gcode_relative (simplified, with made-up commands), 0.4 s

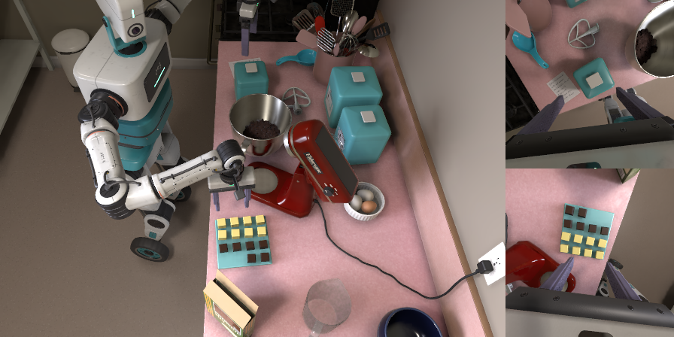R 478 -332 138, 0 0 -100, -93 -36 0, 78. L 390 288 268, 0 0 -100, 0 -100 0, 128. Base. Camera 634 -901 1186, -10 56 -82, 98 22 3

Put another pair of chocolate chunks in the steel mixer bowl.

T1 G91 G1 X8.7 Y-67.7 Z-57.1 A0.1 B0.0 C1.0 S78.0
